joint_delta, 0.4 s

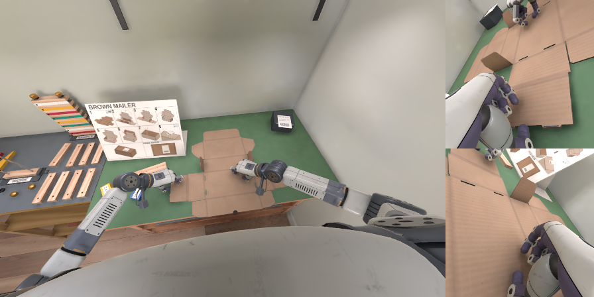R joints 14 49 -53 104 50 -26 -12, 434 -142 3, 13 15 -98, 61 77 20, 17, tips 15 25 106, 17 69 108, 6 43 74, -10 40 66, -21 39 60. L joints 1 37 -23 100 70 -55 -54, 427 181 10, 6 -12 -99, -40 90 -14, 21, tips 16 -21 108, 17 -70 107, 7 -44 74, -10 -40 66, -21 -39 59. Torso joints 773. Base. Head -9 54. Camera 120 -10 704, 58 -9 -81, -15 -99 0

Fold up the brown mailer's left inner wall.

R499496493488509516491501t505499502m500500499r500500499l500500500 L512497493547468479566484t504493497i500500500m500500500r500500500l500500500 B500500500 E500500
